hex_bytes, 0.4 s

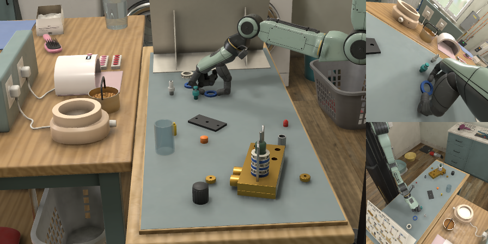R 64 797 1822, 0 100 0, -98 0 21, 22, tips 22 28 129, 23 84 130, 8 53 81, -14 49 73. Base. Camera 808, -1 44 90, 100 3 0

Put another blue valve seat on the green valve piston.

8BA7CA5C27FF8017E3F0B7F98178027FA7F47FE80080E7E380080C7DB800800800
